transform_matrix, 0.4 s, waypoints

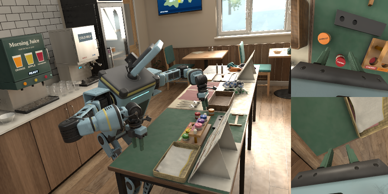R 400 -286 134, -1 -1 -100, 100 1 -1, 41. L 405 428 91, 13 3 -99, 24 -97 0, 57. Base. Camera 1185 -988 769, -66 67 -33, 74 66 -12
right matrix: -0.009 1.000 -0.007 0.400 1.000 0.009 -0.006 -0.286 -0.006 -0.007 -1.000 0.134; gripper: 0.041
left matrix: 0.961 0.244 0.127 0.405 0.241 -0.970 0.033 0.428 0.132 -0.001 -0.991 0.091; gripper: 0.057
base: 0.000 0.000 0.000

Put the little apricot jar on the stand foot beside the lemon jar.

right matrix: -0.009 1.000 0.002 0.401 1.000 0.009 -0.003 -0.286 -0.003 0.002 -1.000 0.134
left matrix: 0.961 0.245 0.127 0.411 0.243 -0.970 0.029 0.487 0.130 0.003 -0.991 0.082
